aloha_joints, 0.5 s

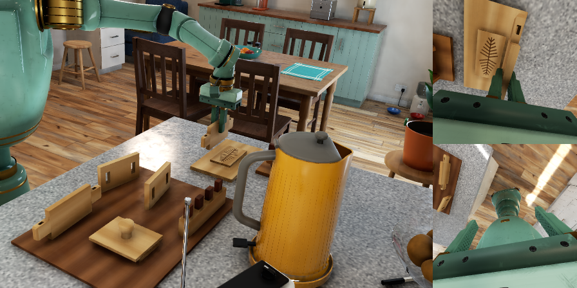R joints 136 19 -91 94 -92 123 -144, 346 -44 447, 0 0 -100, 0 -100 0, 110. L joints 106 117 -110 95 113 -97 -31, 185 661 96, 0 0 -100, -64 -77 0, 11. Torso joints 426. Base. Camera 1275 375 568, -88 23 -42, 22 97 8
[1.843, 2.042, -1.922, 1.655, 1.973, -1.699, -0.538, 0.10, 2.368, 0.331, -1.584, 1.644, -1.598, 2.153, -2.521, 1.00, 0.426, 0.000, 0.000, 0.000]

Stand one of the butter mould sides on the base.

[1.855, 2.016, -2.005, 1.614, 1.945, -1.611, -0.583, 0.00, 2.368, 0.332, -1.584, 1.646, -1.597, 2.152, -2.520, 1.00, 0.426, 0.000, 0.000, 0.000]
